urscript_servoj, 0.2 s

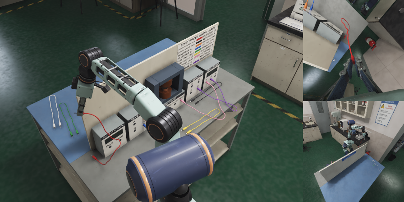R joints 14 8 22 71 9 88 -43, 504 97 1298, 20 24 -95, -78 63 -1, 11. Torso joints 333. Base. Camera -254 390 2096, 52 -49 -70, -68 -73 0
servoj([0.2432, 0.1429, 0.3759, 1.2318, 0.1631, 1.5411, -0.7565])
rq_move(235)
set_torso([0.333])
set_base([0.000, 0.000, 0.0000])

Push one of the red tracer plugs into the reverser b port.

servoj([0.2591, 0.1435, 0.3615, 1.0667, 0.2241, 1.6259, -0.6927])
rq_move(254)
